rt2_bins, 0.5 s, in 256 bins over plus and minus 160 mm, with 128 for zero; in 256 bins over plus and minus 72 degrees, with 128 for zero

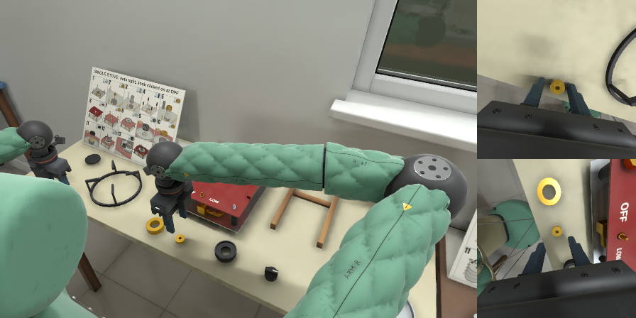R 424 177 90, 0 0 -100, 97 23 0, 46. L 300 621 17, 0 0 -100, 37 -93 0, 45. Base. Camera 121 -279 731, 60 49 -63, 64 -76 2

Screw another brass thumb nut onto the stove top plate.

0 128 128 128 128 128 128 149 128 127 126 128 128 128 203 128 128 128
